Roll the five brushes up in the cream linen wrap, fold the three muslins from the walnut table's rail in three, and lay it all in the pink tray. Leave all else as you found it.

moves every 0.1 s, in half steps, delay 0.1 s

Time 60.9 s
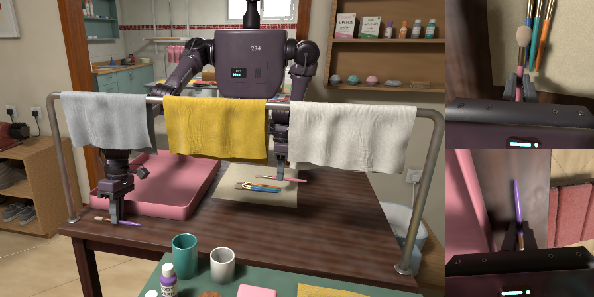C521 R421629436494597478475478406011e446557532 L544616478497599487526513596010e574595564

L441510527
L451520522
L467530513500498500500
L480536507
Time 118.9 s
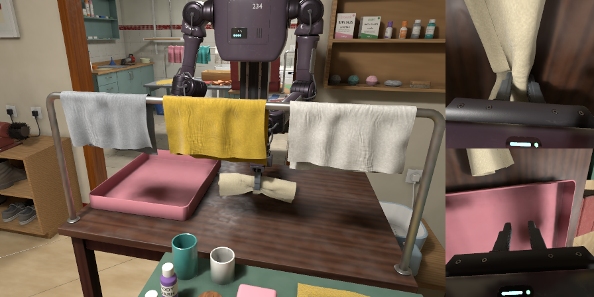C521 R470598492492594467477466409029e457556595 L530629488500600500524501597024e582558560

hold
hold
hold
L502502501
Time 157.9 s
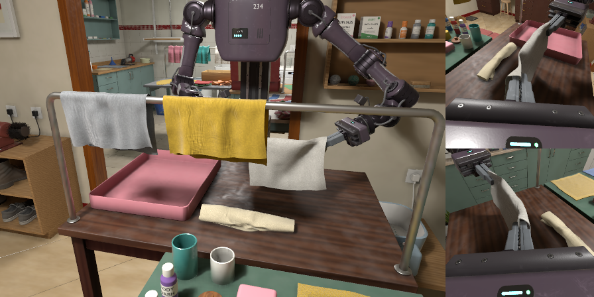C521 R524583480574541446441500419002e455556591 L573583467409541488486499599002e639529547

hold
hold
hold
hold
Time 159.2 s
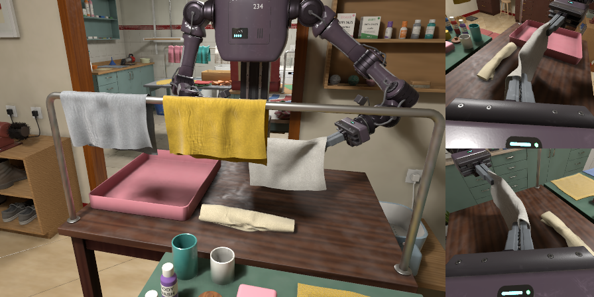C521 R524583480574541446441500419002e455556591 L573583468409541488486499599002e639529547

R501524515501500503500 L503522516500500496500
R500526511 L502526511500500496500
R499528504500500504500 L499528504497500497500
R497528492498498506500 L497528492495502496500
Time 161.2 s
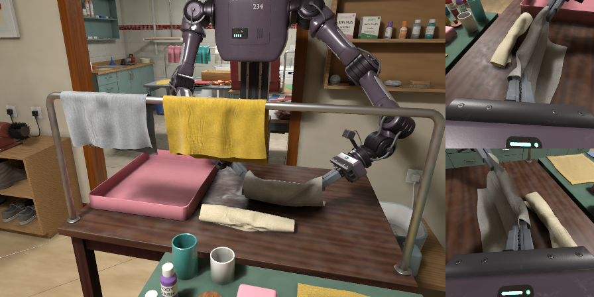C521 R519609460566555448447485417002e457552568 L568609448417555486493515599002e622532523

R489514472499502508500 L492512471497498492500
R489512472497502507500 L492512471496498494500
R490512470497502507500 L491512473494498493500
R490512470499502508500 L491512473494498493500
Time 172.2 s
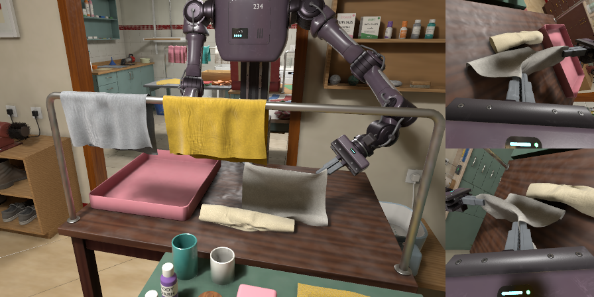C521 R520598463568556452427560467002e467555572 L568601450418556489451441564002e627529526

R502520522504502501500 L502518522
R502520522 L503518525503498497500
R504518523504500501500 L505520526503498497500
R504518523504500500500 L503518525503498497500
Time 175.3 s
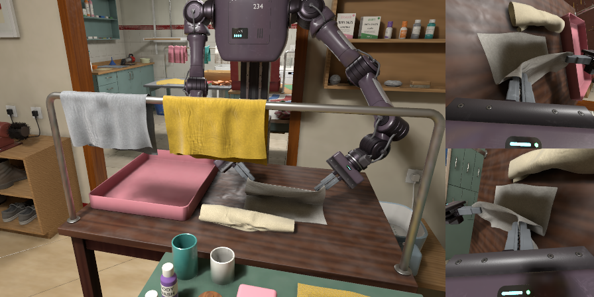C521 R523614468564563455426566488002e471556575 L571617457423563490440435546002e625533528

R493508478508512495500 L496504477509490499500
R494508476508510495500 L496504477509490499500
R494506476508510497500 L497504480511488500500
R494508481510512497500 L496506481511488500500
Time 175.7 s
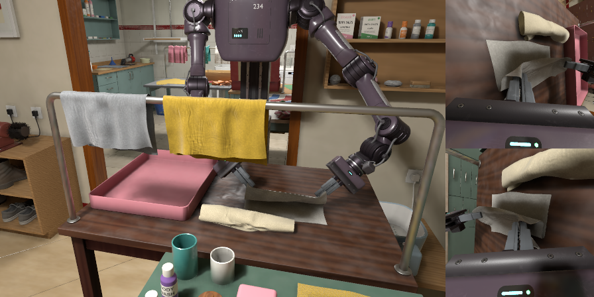C521 R522616462562563454428569498002e473554569 L570619451424564488436431536002e619533523

R494510483508512497500 L497506484509490499500
R493512485508512495500 L497506484509490499500
R493510485508512495500 L497506486509488499500
R494512483508512497500 L494508487509488499500
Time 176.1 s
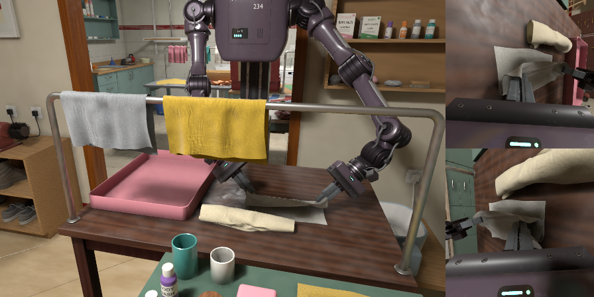C521 R521619458561564453431572509002e475553565 L569621447425565487434429525002e613532516

R494512483508510497500 L499508487509488499500
R493514485508510497500 L497508486509488499500
R493514485508512497500 L497508484509490499500
R492514488508512497500 L499506485507490498500
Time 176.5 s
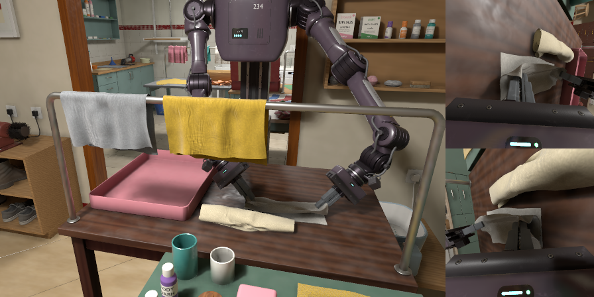C521 R521623454559565453434573519002e476550559 L568624443426566486433427514002e604529509

R493512491507508498500 L501504492505492498500
R493510495504506500500 L501504498503494497500
R494506498502506501500 L500502500503496497500e501500503
R494502500502504501500 L499500504503496499500
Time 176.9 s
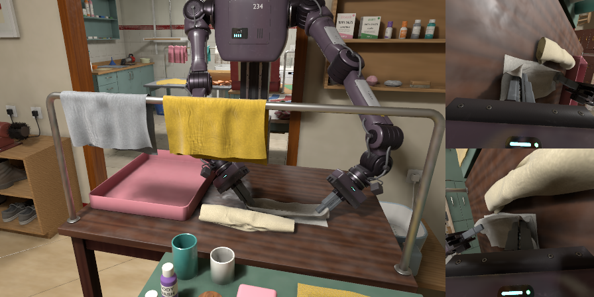C521 R520625451558566452437573525002e476548554 L568625439427567485432427508002e600527506

L502500507
R494498504
hold
hold
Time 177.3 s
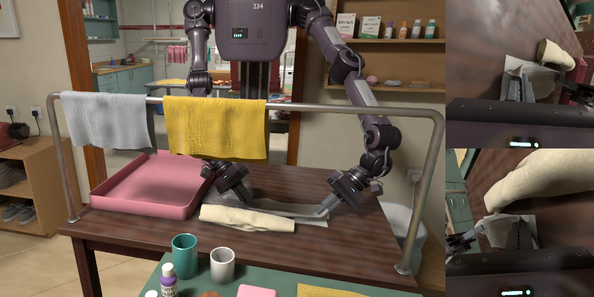C521 R520626451558566452437573526002e477547554 L568626439427567485432427507002e600527507

R494498504499500502510 L502496507498500499510
R494496504499500502514 L502494507498500499514e513500505
hold
L503496510
hold
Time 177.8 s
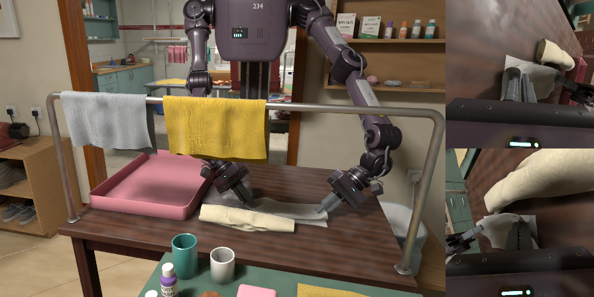C521 R520625451557567452437573526006e476547554 L568625439427567484432427507013e602527507

hold
hold
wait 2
R495496507 L503494508
R489494513 L509492510
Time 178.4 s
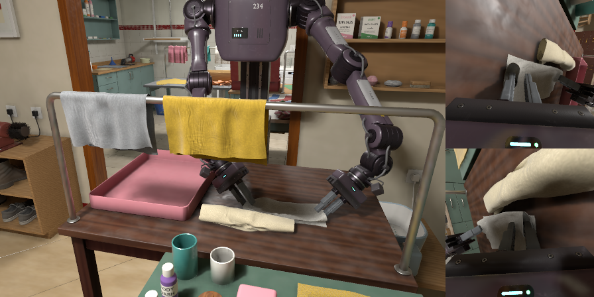C521 R519625451557567452436573526016e476548554 L568626439427567484432427507016e603527508

R483494517 L517492513
R480494520 L520490514502500501500
R477494521 L523488513
R477492521 L524486511
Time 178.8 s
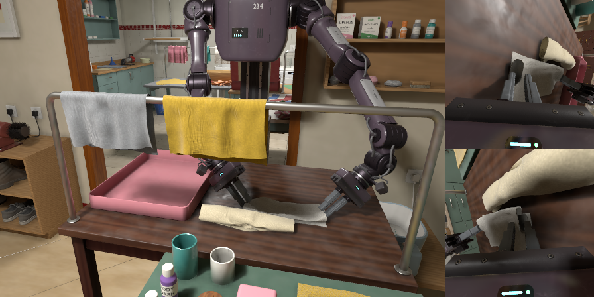C521 R516625454557567452436573526016e475550559 L572625441427567485432427507016e606527508

R480484518 L519482512
R486478514501500498503 L515474510500500500503
R488472510 L511470511
R489470511 L509466510
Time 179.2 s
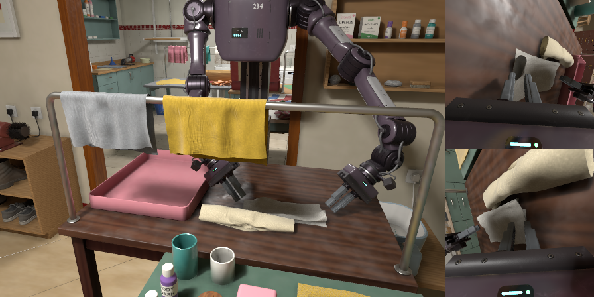C521 R512622457557567452437573526016e474552564 L577622442427567485432427506016e611526510

R489468511 L509466510
R489468511500500500505 L510466508500500500505
R490468509 L508466507
R490470509 L509466505
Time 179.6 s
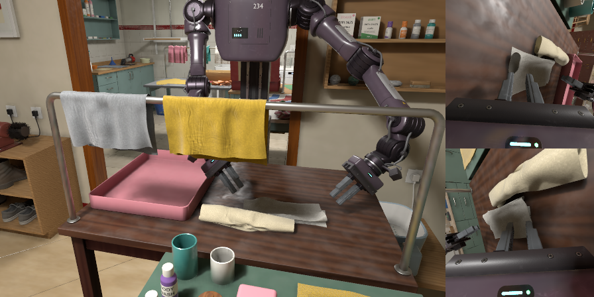C521 R510615459557567453437573526021e473554568 L580615443427567485432427506021e620525515

R491474507 L506472507
R493478508 L504476506
R495484507 L504484506
R496488505 L502486505
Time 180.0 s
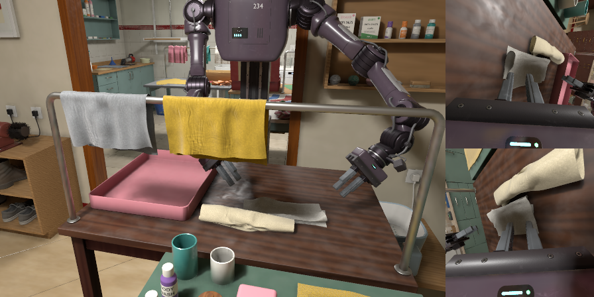C521 R508610460557567453437573526021e473554570 L582609443427567485432427506021e625524518

hold
hold
hold
hold
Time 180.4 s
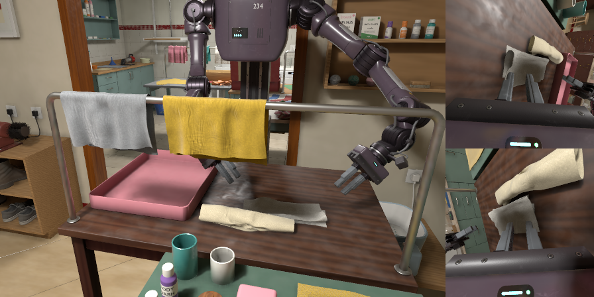C521 R508608461557567453437573527021e473555570 L583608443427567485432427506021e626524519

hold
hold
L498496506
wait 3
R489486502492498503500 L490486503492502499500
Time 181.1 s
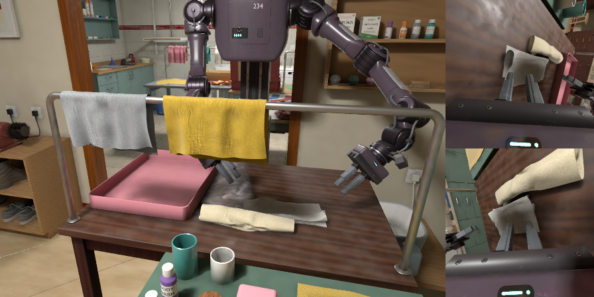C521 R508608461557567453437573526021e473555570 L583608443427567485432427506021e627524519

R480474503487496506500 L481474499485504499500
R471462504481492510500 L475460499479508499500
R463452503476490512500 L469450497474510501500
R457444501474488514500e482504514 L466444494470512501500
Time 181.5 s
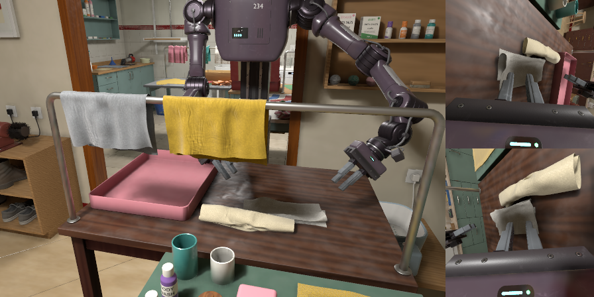C521 R504603460556565449433572518021e471555573 L579603442427566481432429516021e631524524

R455442500471488515500 L464442493468512501500
R455442500471488515500 L462440492466512500500
R452440501471488515500 L462440494466512500500
R452438501471488515500 L462440494468512501500
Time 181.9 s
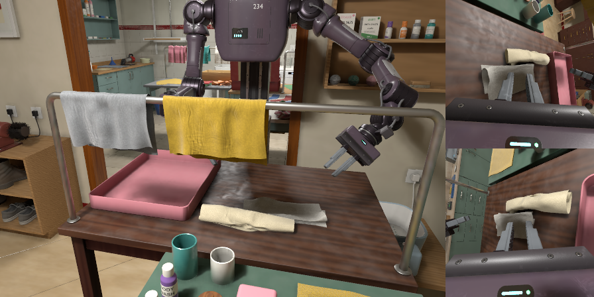C521 R495591460554559440424565496021e466556577 L572591440425560473434435539021e636522530

R455440500471488515500 L462440492468512501500
R456440492472488517500 L460440487467510498500
R453442482472490517500 L456444481467510498500
R453444472471492519500 L452444473465508495500
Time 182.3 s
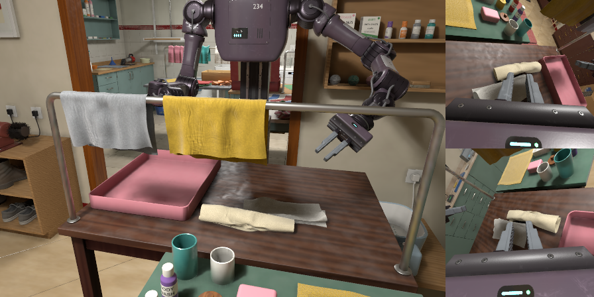C521 R485577459553552433418552476021e459555579 L563578438422552465438448560021e639521533

R454444463473494520500 L448446468466508494500
R452442458473494522500 L445446464466506494500
R451444456473494522500 L446448462466504494500
R452444456473496522500 L445448464466506494500
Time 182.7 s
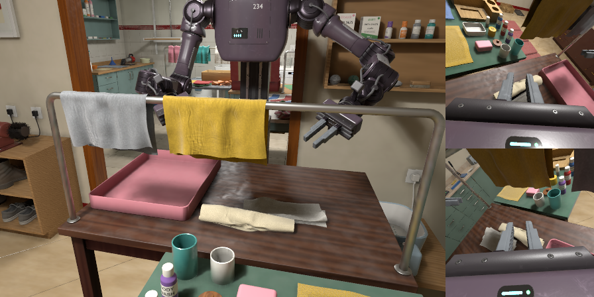C521 R474565451549545425413532462021e452553575 L552566430422545457441469574021e636522529

R454446457474496522500 L445446464466506494500
R460452464478496519500 L452454469471504493500
R466460470482498514500 L462464475476504495500
R477470481486498510500 L475472482482502497500
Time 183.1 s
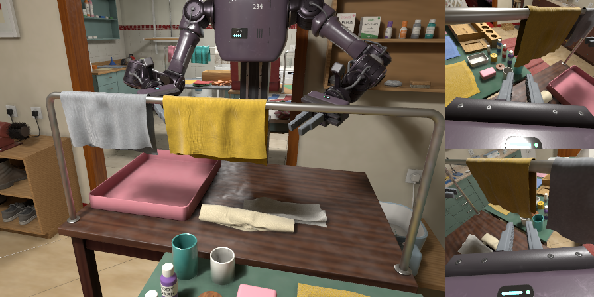C521 R464554441545538419411509455021e446549568 L540555422422538450443491582021e630524524

R485480488491498507500 L482480491488502498500
R491488495 L490488498
hold
hold
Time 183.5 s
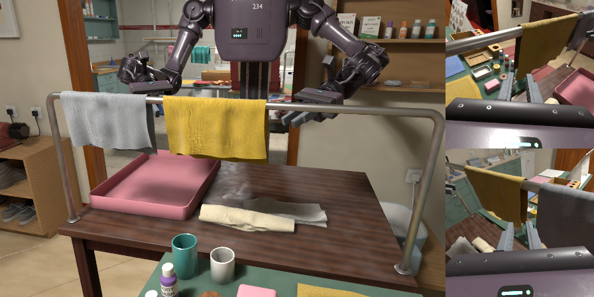C521 R461549437544534417412501453021e444547566 L536551418422534448444500583021e628525521

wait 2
L501498503
R501500503 L502498501
hold
L501498503
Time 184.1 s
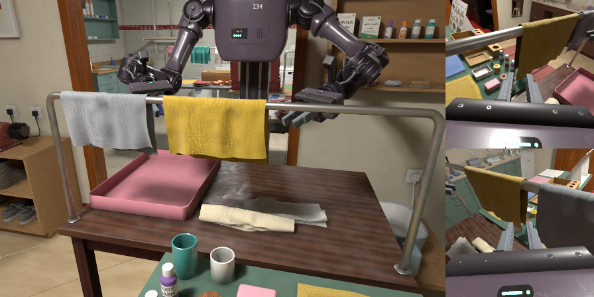C521 R461549437544534417412501453021e444547566 L536551418422534448444500583021e628525521

hold
hold
R502500501 L496500500
R504500495 L490502498
R506502489497500501500 L484502496
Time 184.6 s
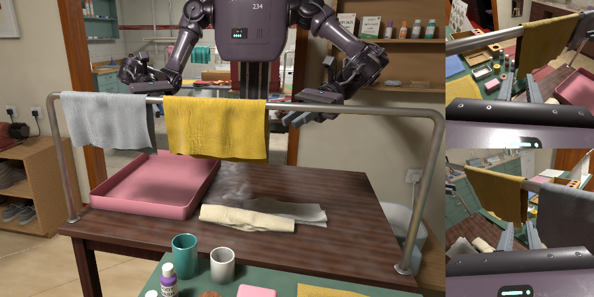C521 R461550437544534417412501453021e444547566 L536551418422534448444500583021e627525521

R509504486 L481502493
R511506487 L478504492
R510504485 L478506490
R511504483 L478504490
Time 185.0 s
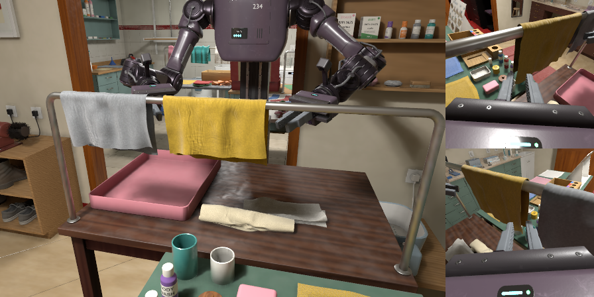C521 R463551433544534417412500453021e445546563 L531552416422534448444500583021e624526519

R512504485 L478504492
R512506485 L478504492
R510504485 L478504490
R513504483 L478504490
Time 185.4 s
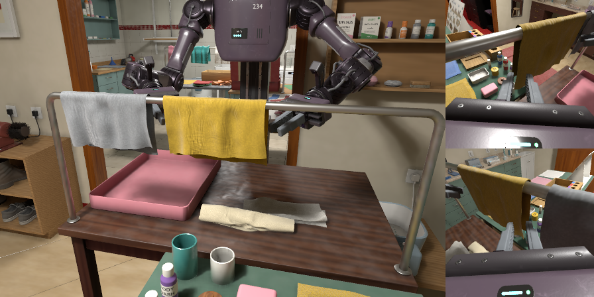C521 R466552429544534417412500453021e447545560 L527554413422534448444500583021e619527516

R513504483 L478502492
R514500486 L476502495
R515496489 L475498497
R514498490 L477498498
